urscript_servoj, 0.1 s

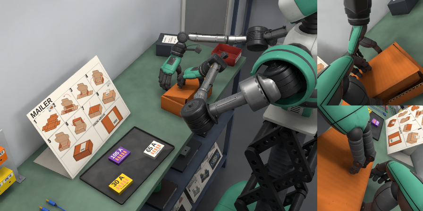R joints 51 11 -44 55 72 -75 -56, 528 -13 935, -11 0 -99, 15 99 -1, 59, tips 15 10 124, 21 84 125, 4 84 125, -13 85 122, -27 87 109. L joints 54 31 -81 114 17 -83 77, 427 5 974, 8 0 -100, -99 7 -7, 72, tips 15 -6 124, 21 -91 125, 4 -95 125, -12 -87 122, -27 -83 111. Torso joints 391. Base. Camera -184 1241 2043, 41 -64 -65, -85 -53 -1
servoj([0.8833, 0.1861, -0.7766, 0.9685, 1.2492, -1.3059, -0.9696]) # right
rq_move(97) # right
set_thumb([0.015, 0.010, 0.124]) # right
set_index([0.021, 0.084, 0.125]) # right
set_middle([0.004, 0.084, 0.125]) # right
set_ring([-0.013, 0.085, 0.122]) # right
set_little([-0.027, 0.087, 0.109]) # right
servoj([0.9364, 0.5369, -1.4098, 1.9951, 0.2903, -1.4569, 1.3455]) # left
rq_move(64) # left
set_thumb([0.015, -0.006, 0.124]) # left
set_index([0.021, -0.091, 0.125]) # left
set_middle([0.004, -0.095, 0.125]) # left
set_ring([-0.012, -0.087, 0.122]) # left
set_little([-0.027, -0.083, 0.111]) # left
set_torso([0.391])
set_base([0.000, 0.000, 0.0000])

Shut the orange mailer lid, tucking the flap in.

servoj([0.8856, 0.1830, -0.7766, 0.9610, 1.2498, -1.3054, -0.9729]) # right
set_thumb([0.015, 0.009, 0.124]) # right
set_ring([-0.013, 0.084, 0.122]) # right
set_little([-0.027, 0.086, 0.109]) # right
servoj([0.9626, 0.5153, -1.3770, 1.9276, 0.4899, -1.4669, 1.2711]) # left
rq_move(102) # left
set_thumb([0.015, -0.015, 0.124]) # left
set_index([0.020, -0.084, 0.125]) # left
set_middle([0.004, -0.088, 0.125]) # left
set_ring([-0.012, -0.086, 0.122]) # left
set_little([-0.027, -0.087, 0.109]) # left
set_base([0.000, 0.000, 0.0001])
